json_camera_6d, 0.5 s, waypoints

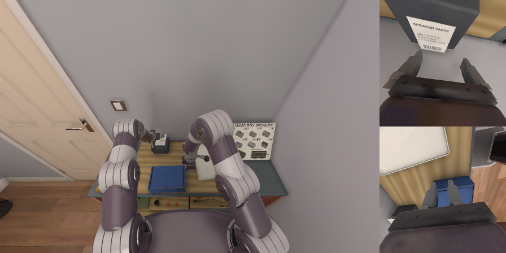R 4 251 771, 0 69 73, 4 73 -69, 27. L -259 71 970, -1 3 100, -100 1 -1, 94. Base. Camera 864, 0 -71 -70
{"right": {"position": [0.004, 0.251, 0.771], "rotation": [0.999, -0.034, 0.029, 0.044, 0.727, -0.685], "gripper": 0.027}, "left": {"position": [-0.259, 0.071, 0.970], "rotation": [0.009, 0.999, -0.032, -1.000, 0.009, -0.007], "gripper": 0.094}, "base": [0.000, 0.000, 0.000]}

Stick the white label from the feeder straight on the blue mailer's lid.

{"right": {"position": [0.002, 0.252, 0.768], "rotation": [0.999, -0.036, 0.027, 0.045, 0.728, -0.684], "gripper": 0.027}, "left": {"position": [-0.261, 0.072, 0.968], "rotation": [0.010, 0.999, -0.031, -1.000, 0.010, -0.006], "gripper": 0.094}, "base": [0.021, -0.032, 0.001]}
